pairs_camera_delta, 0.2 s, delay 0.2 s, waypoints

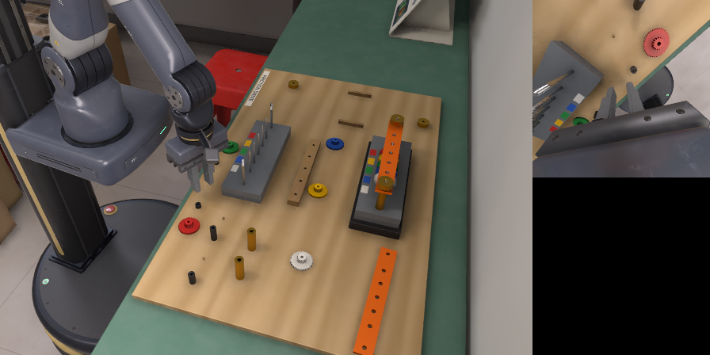R -129 8 954, 0 71 70, -74 47 -48, 22. Base. Camera 1521, 0 -72 -70

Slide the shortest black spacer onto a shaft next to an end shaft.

position x=-6 y=+30 z=-24 rotation rx=-0.4 ry=+4.4 rz=+4.3 | base forward=+0 left=+0 turn_left=+0.0
